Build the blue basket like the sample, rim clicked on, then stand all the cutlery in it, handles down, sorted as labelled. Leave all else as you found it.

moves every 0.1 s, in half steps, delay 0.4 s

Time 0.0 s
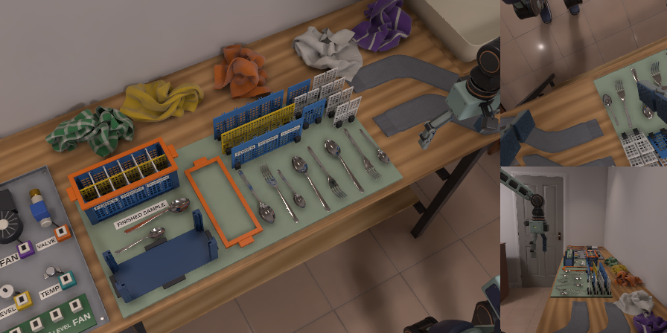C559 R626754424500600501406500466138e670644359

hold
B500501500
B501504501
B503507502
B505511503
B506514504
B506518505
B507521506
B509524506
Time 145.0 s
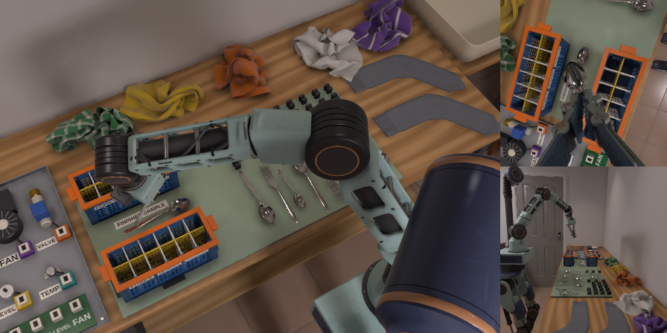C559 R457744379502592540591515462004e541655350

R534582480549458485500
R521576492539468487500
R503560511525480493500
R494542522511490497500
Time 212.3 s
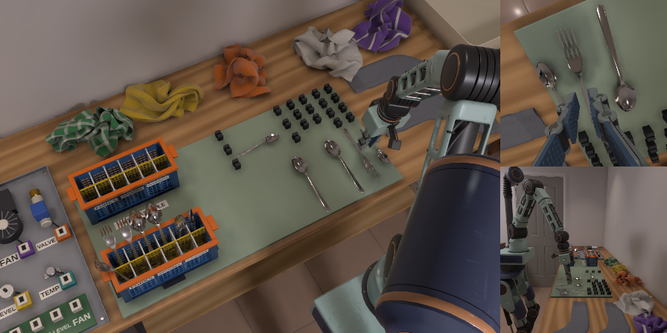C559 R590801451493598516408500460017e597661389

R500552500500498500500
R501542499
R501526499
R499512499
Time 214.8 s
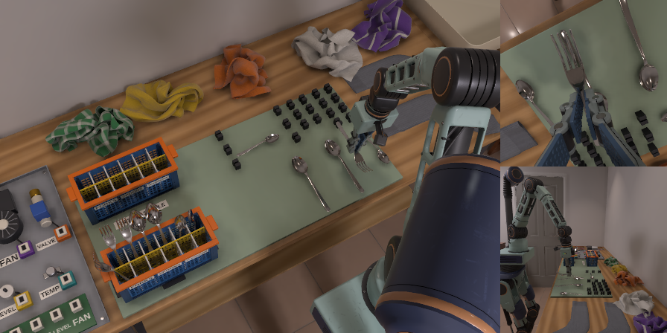C559 R574790440489599501404490473007e589655382

R396452431467526513500
R396456431467526513500
R394458429467526513500
R391460429465528515500
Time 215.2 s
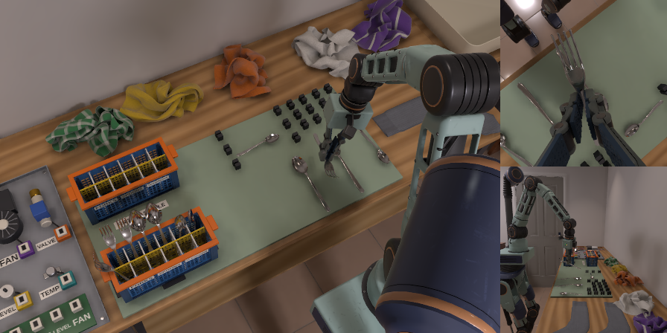C559 R552779425479596482403478495007e584652377

R391464429464528513500
R394470429464528513500
R390472428465528515500e492506512
R391474429467528513500
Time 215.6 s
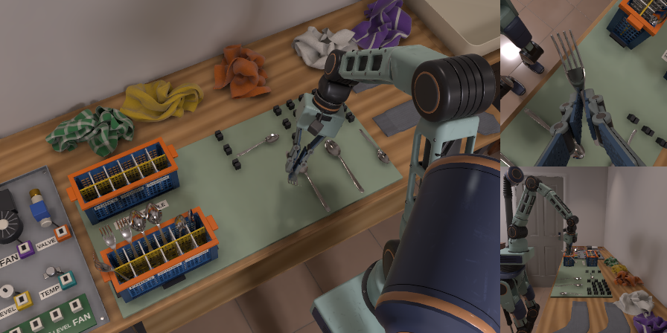C559 R529769410465587465406471521007e580651374

R393478431467528513500
R390484428465528515500
R389488430464528513500
R390490431465530512500
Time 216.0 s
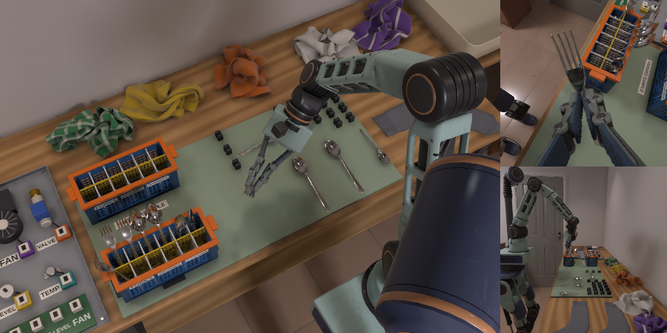C559 R506763394450573453416472546007e577651376

R390494431467530513500
R390498428467530513500
R397502435468528512500
R406502440471526509500
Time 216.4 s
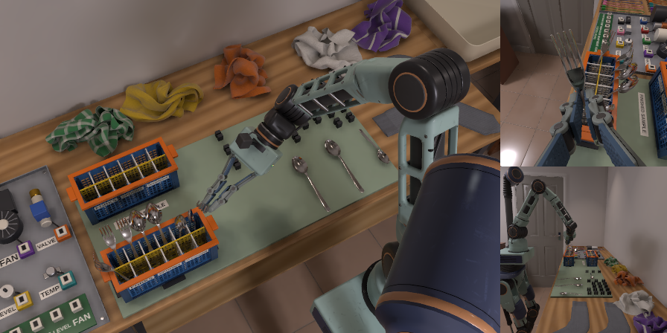C559 R481759379434554448430480568007e573655380

R421508448478520507500
R438518461488512505500
R455520476495506503500
R471518485
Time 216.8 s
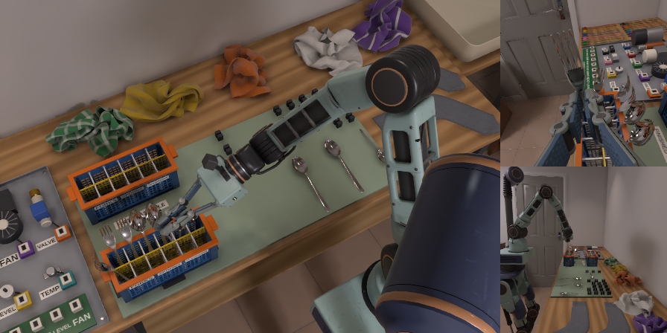C559 R459759364420535452446493584007e565662389

R485510492
R494504497
hold
hold
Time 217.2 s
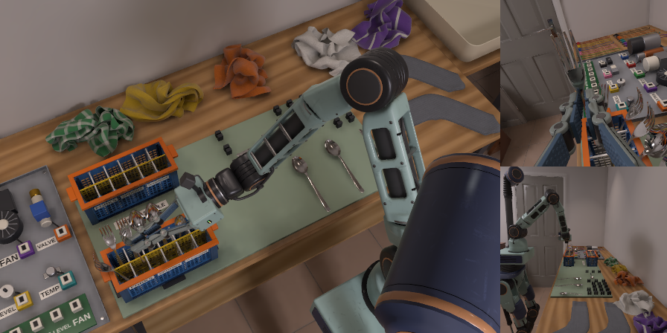C559 R448762357416530454451497587007e557669393

hold
R501514501
R501530501
R500552500
R500568500
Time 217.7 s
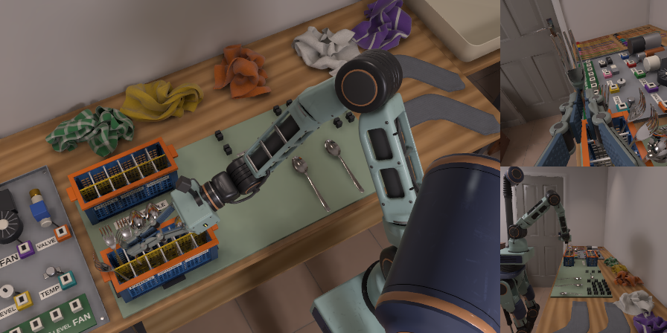C559 R447762357416530454451497587007e556670393

R501574501
R501568501
R501558501e483552528
R500546500499502499500
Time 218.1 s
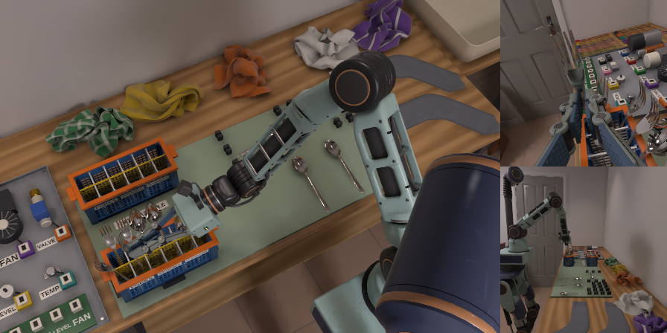C559 R447771357416530454451497587007e552678399

R501532501
R500518500
R500508500
hold
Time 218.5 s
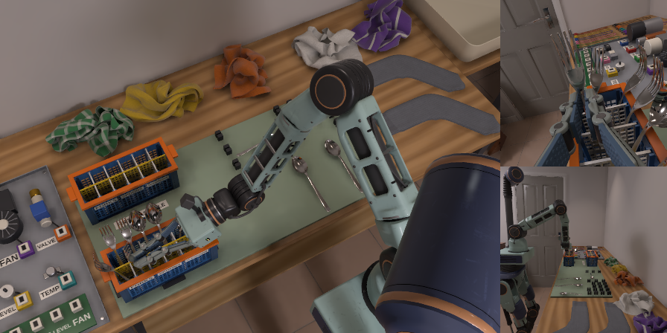C559 R447785357416530454451497587007e548689405

hold
hold
R501500499500498500510
R500500500500498500509
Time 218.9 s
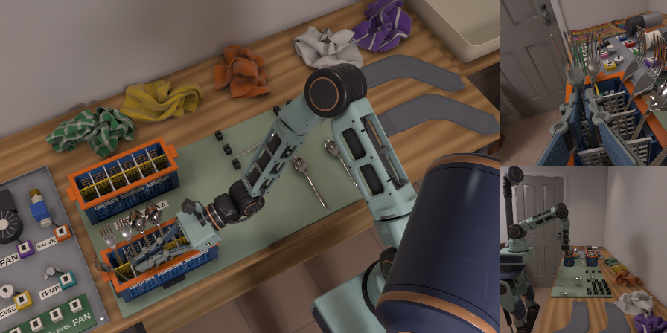C559 R447788358416530455452498588007e547691406

R500500500500500500500
hold
R507496501
R519492509
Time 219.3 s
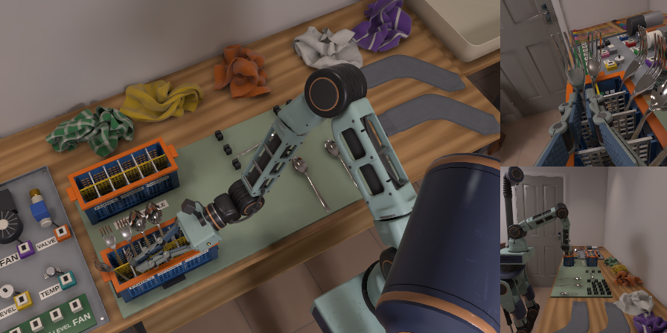C559 R447788358416530454451497587017e547691406

R538486521
R554480532500498503500
R568478544506490511500
R578484559513478522500
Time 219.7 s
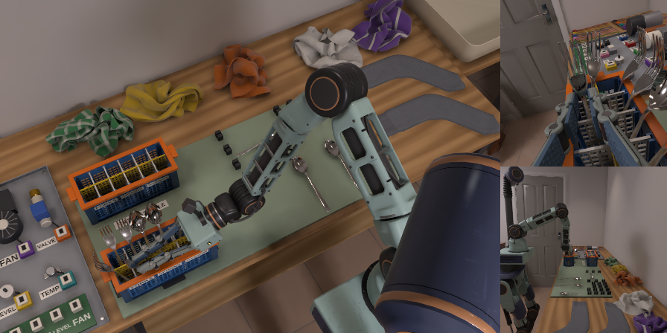C559 R449787358416530455452497587016e549690406

R587486567519466530500
R596490575523456537500
R602494578525450535500
R603500579526448528500
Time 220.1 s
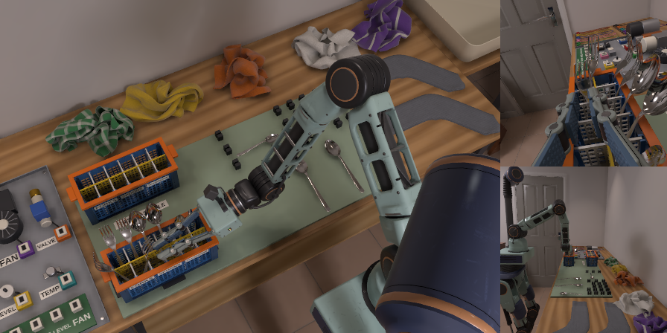C559 R464783368418526450446489583016e560686409

R603504579528448520500
R605508581529446513500
R604512582529444504500
R602516581530444497500
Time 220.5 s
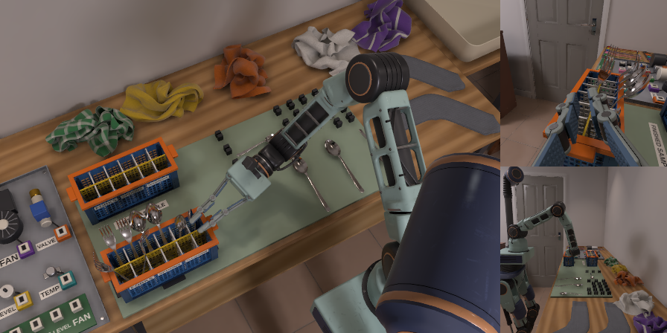C559 R486782385434519428427460556016e568691414

R605520581529446488500
R605524581529450480500
R604528582530452473500
R599530581531456466500
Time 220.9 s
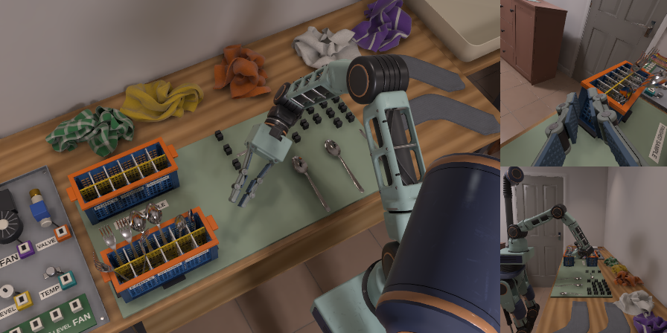C559 R509784402465535413415450514016e567694415

R596530578529460462500
R587528570526468462500
R573530560524474465500
R549534541517480475500
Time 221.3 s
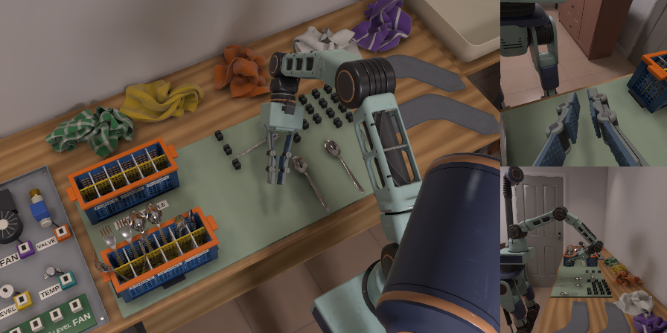C559 R532790420504557418409469474016e561698415

R528534525511486485500
R512528511
R501518501
hold
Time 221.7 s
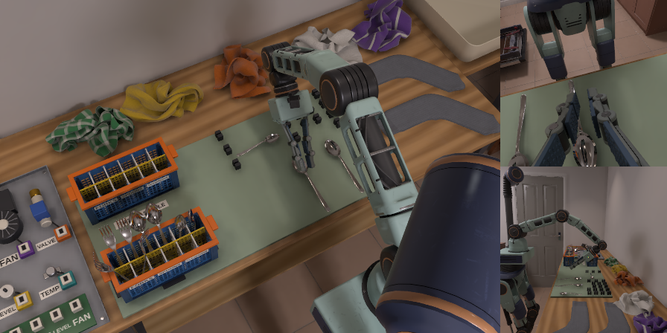C559 R547796432533564431411497454016e554702414

hold
R500500500
hold
hold
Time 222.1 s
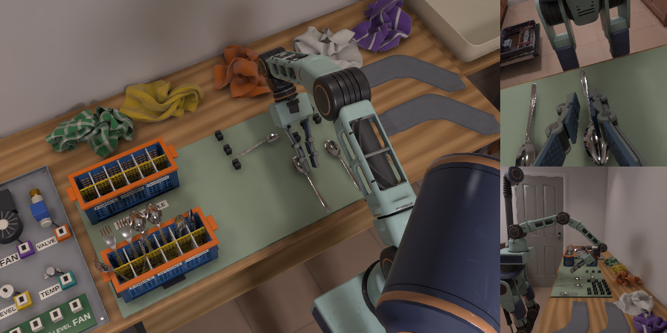C559 R549800434537564433412500452016e553705415

R500516500
R500532500
R501546499
R501550499
R500542500
R500526500
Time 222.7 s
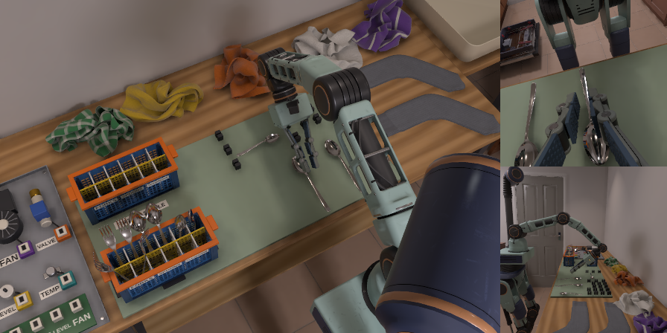C559 R549802433537565433412500452016e552707415

R500512500
hold
hold
hold
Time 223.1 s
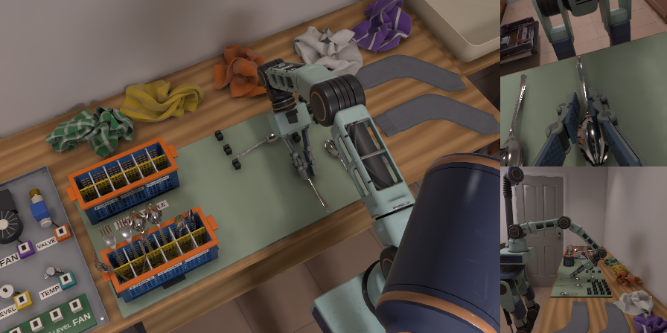C559 R549812433537564433412500452016e552714417

R500500500501500499484
hold
R499500499500500500500
hold
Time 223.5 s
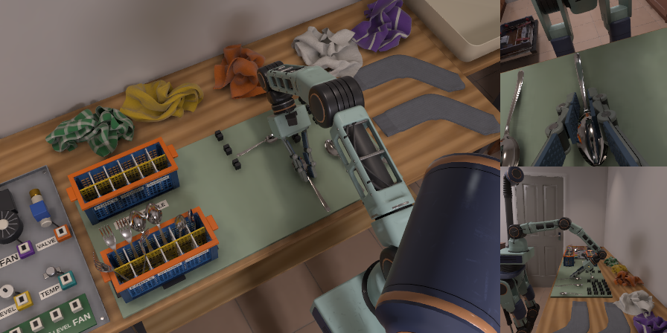C559 R549812433537565433412500452016e552714417

hold
hold
R500490500
R500474500
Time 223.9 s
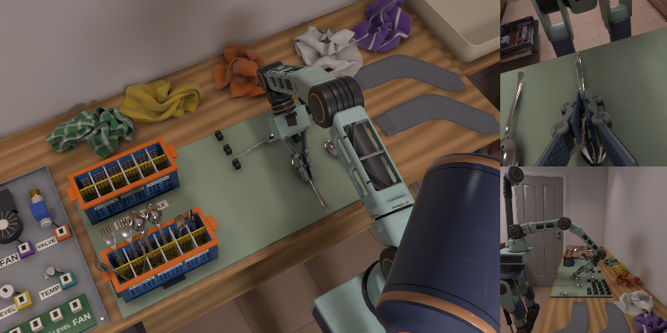C559 R549813433537565433412500452006e552714417

R499452499
R494432497503500500500
R475420489512498495500
R446418473526494489500
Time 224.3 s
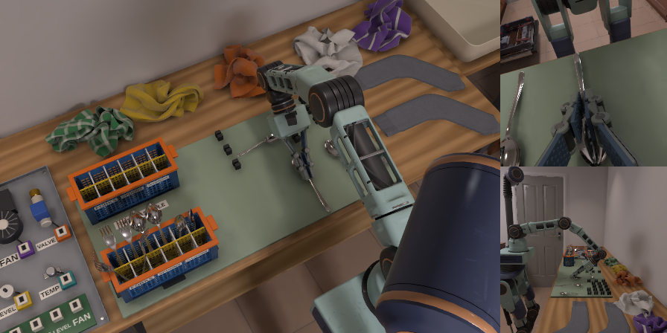C559 R549810433537565433412500452005e552712416

R420420460537490485500
R408424453545490486500
R404426449548492489500
R404430446548492495500
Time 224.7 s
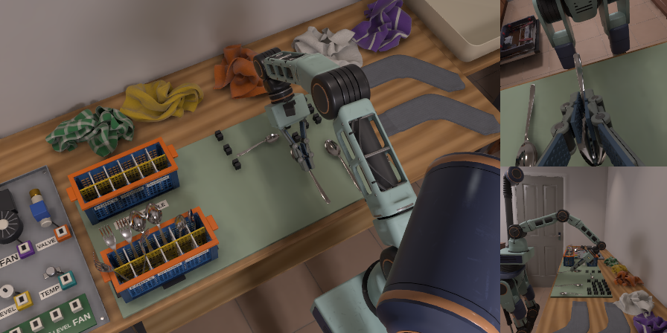C559 R543794430540570441413509451005e548695408

R400436440548492500500
R400442435547492507500
R400448432546490514500
R401452427542490519500
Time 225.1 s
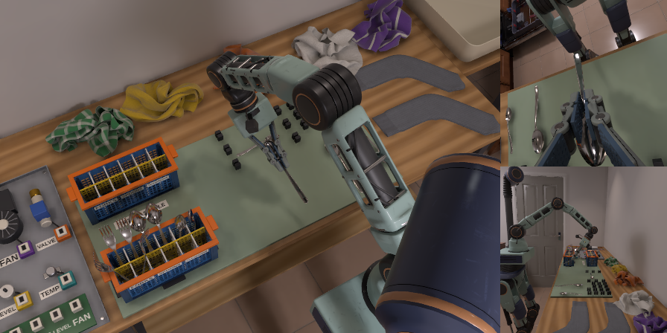C559 R522778419550582472419533452005e538674385

R404458422540492525500
R402462415537490531500
R404466409533490535500
R410472406529488537500
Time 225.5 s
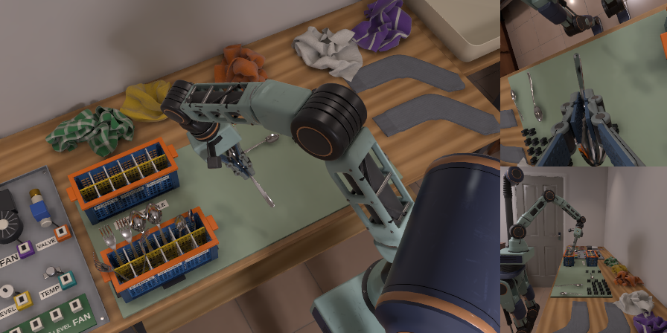C559 R500766404542590506418541460005e537661362

R415478400522488538500
R421482394516486542500
R426486394514486542500
R435488399511486539500
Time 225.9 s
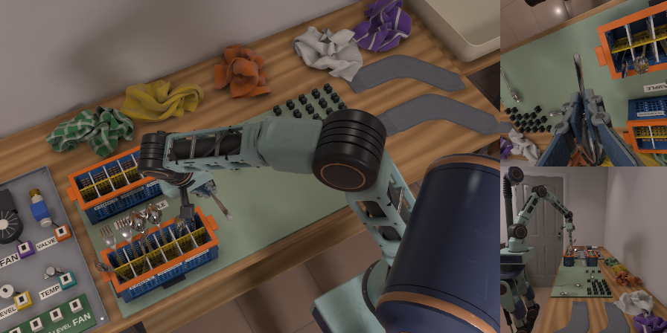C559 R479759385518593533412530463005e543653345

R444496425507488531500
R453508466504492522500
R464516498502496513500
R480516514500498506500
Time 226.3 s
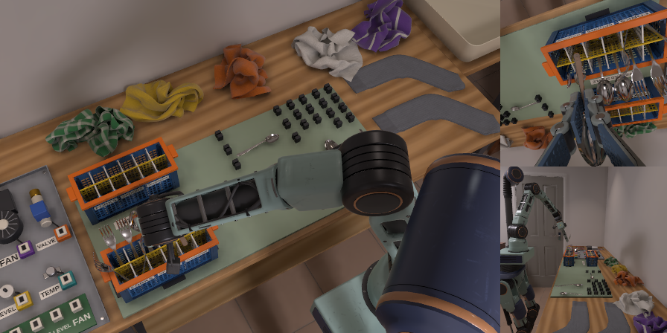C559 R463755362486589543411507456005e549649335

R491508513
hold
hold
hold
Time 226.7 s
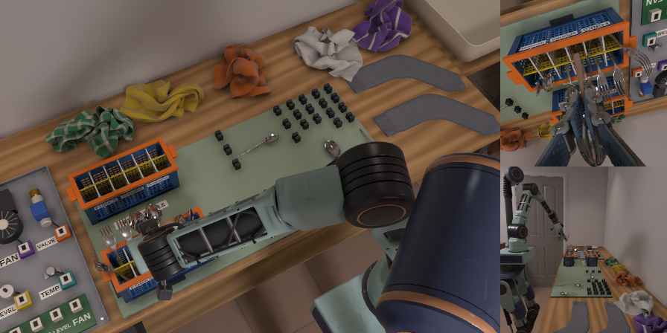C559 R455758358474586545412499452005e547650333

R500516500
R500534500
R501558499501500499500
R501572499
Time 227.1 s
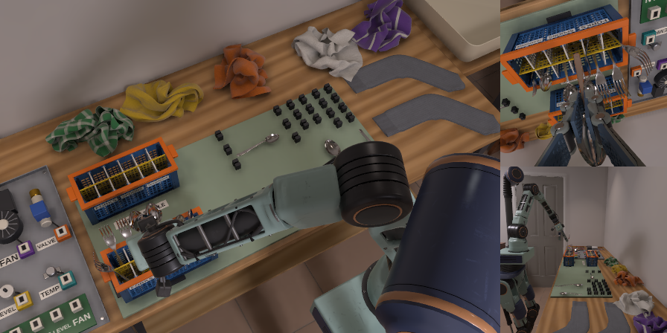C559 R455758359474586544412498452005e546650333

R500578497
R503576497500498500500
R501566499
R501552499
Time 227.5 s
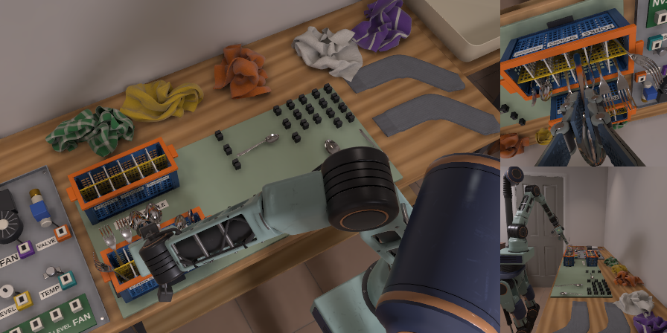C559 R455770359475586545412500452005e540654331

R501534499
R501520499
hold
R500502500
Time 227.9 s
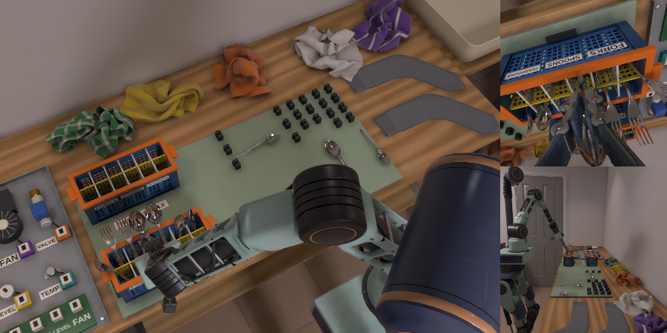C559 R455784359475586545413500451005e532660329

R500500500
hold
R500500500500500500510
hold
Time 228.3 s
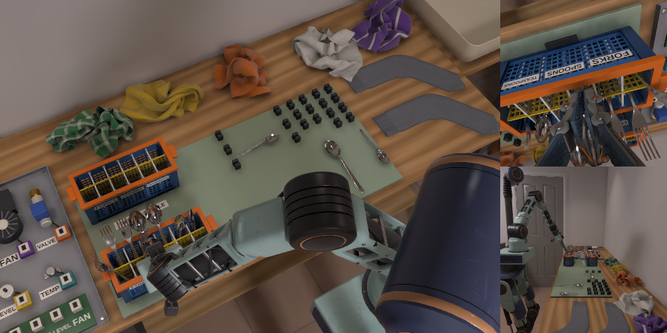C559 R455787358475586545413499451005e530661328

hold
hold
R501498499
R505486494
R509472487
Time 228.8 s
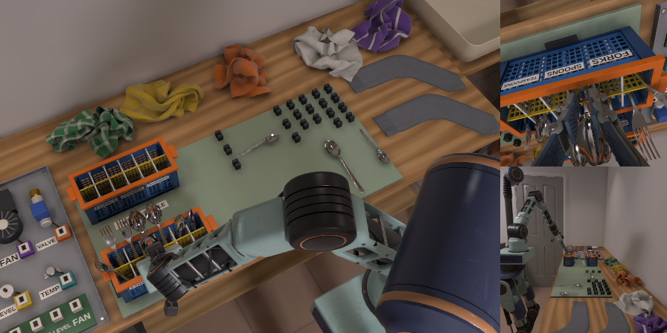C559 R455787358474586545413499451016e530661328

R517454481500504500500
R528446487501512499500
R544466529501532499500
R558494573500552497500
R565512601501566496500
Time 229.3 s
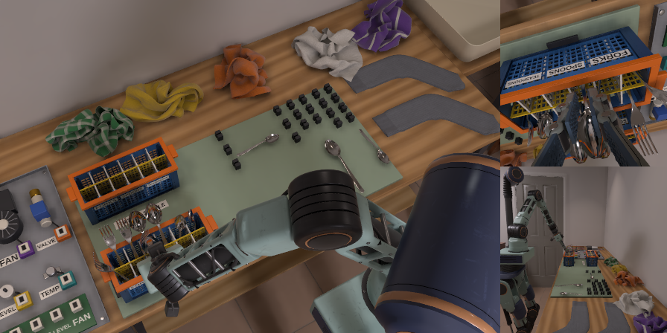C559 R457783356475586545412499452016e535657328

R568516607501570496500
R572516605501570496500
R576514603501572496500
R579514598503570497500
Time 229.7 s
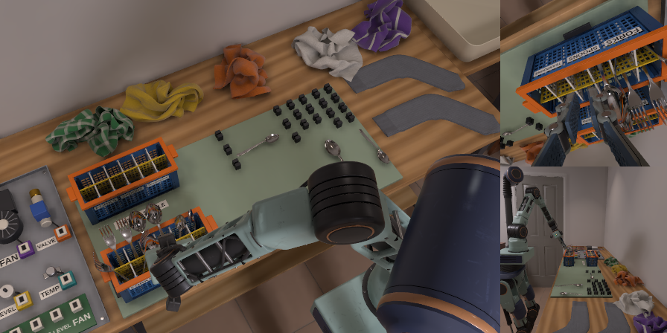C559 R467777366489586550402501479016e536656331

R584516595503572497500
R591516590504572496500
R594514584503572494500
R596514578503572494500
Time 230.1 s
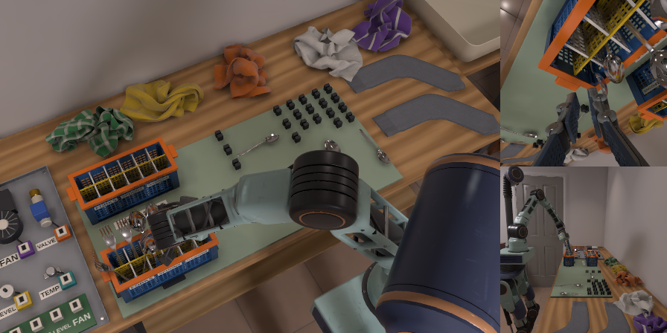C559 R483781388519586548405504532016e530661339

R601514579504574496500
R600514574504574496500
R604514569504576496500e502536588
R607516566503576494500
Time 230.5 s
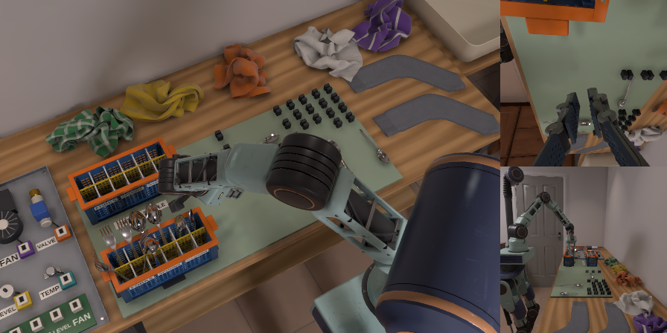C559 R503784408545584531437505577016e525667351

R605514562503574494500
R605514559503576494500
R605516557503576494500
R608516556501578493500
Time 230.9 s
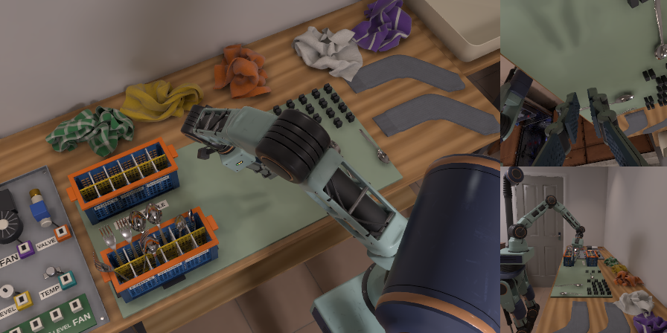C559 R526788424558581503489505599016e525675370

R603516552500574494500
R596514546501566496500
R584514541501560496500
R564520531501546496500
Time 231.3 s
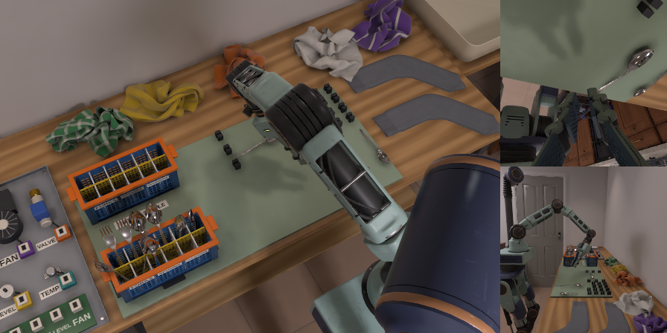C559 R549791436554579470546503589016e532687392

R541528520500528497500
R519526509501514499500
R506522503
R500512500
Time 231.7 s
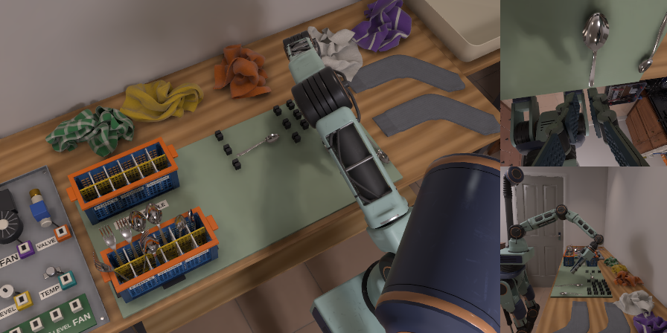C559 R569794446535577447583501556016e545698408

hold
hold
hold
R499516499
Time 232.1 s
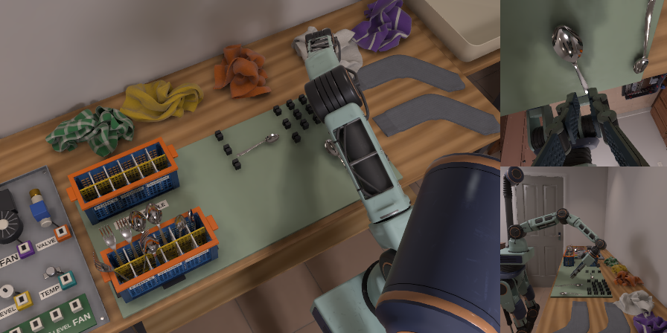C559 R573799448531577444588500548016e548702411

R499532499
R499546501
R499552501
R500544500
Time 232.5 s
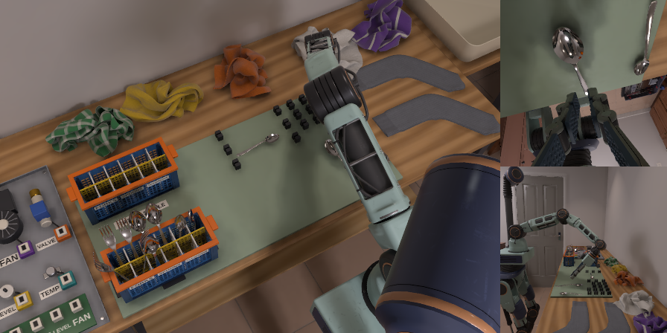C559 R573801448531577444588500548016e548703411

R500526500500498500500
R500510500
hold
hold
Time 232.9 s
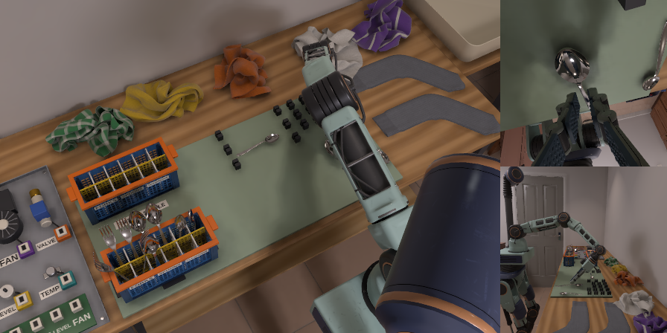C559 R573811448531577444588500548016e547710414

hold
R500500500500500500484
hold
hold
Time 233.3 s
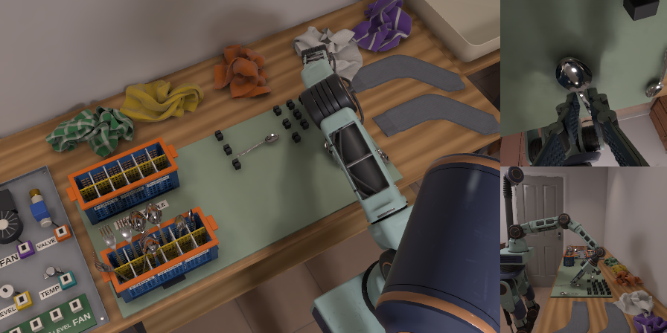C559 R573812448531577444587500549016e547710414

hold
hold
hold
R500492500
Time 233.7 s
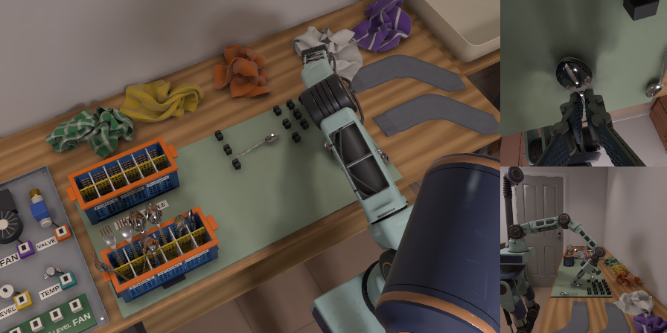C559 R573812448531577444587500549006e547710414

R500476500
R497454500
R494434497500498503500
R475428489501492511500
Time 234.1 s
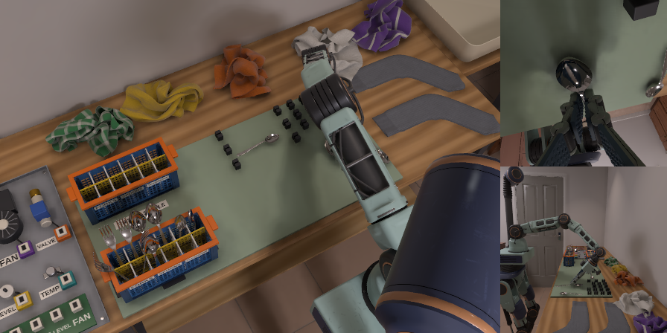C559 R573811448531577444587500549005e547710414

R442430475500484524500
R413436465501474535500e500406449
R402438460502470542500
R397440456502468545500
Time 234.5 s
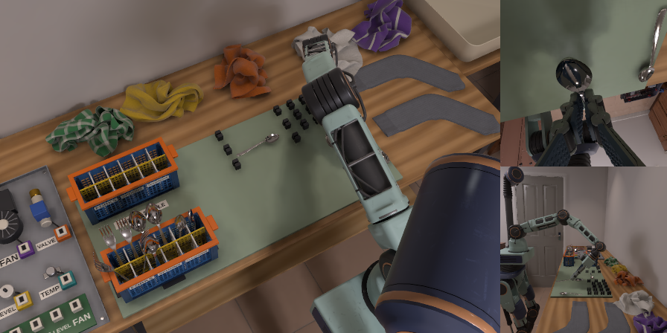C559 R571799447530578446586503551005e547699410

R393440452504466547500
R394444448504466544500
R396448445504466544500
R395450441505466545500
